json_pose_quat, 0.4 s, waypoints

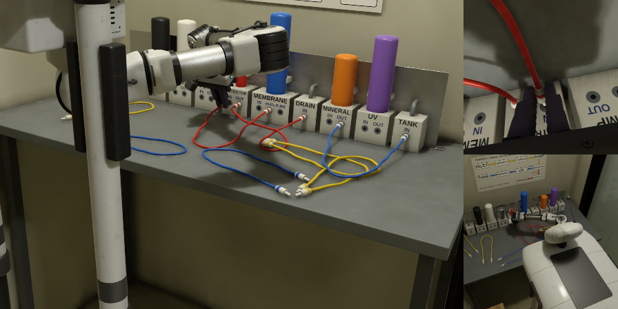R 847 76 48, 50 0 -87, -1 100 -1, 12. Base. Camera -470 -717 479, 81 46 -36, 51 -86 4
{"arm": {"position": [0.847, 0.076, 0.048], "rotation": [0.257, -0.007, 0.966, -0.002], "gripper": 0.012}, "base": [0.000, 0.000, 0.000]}

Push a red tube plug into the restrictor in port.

{"arm": {"position": [0.863, 0.076, 0.048], "gripper": 0.000}}
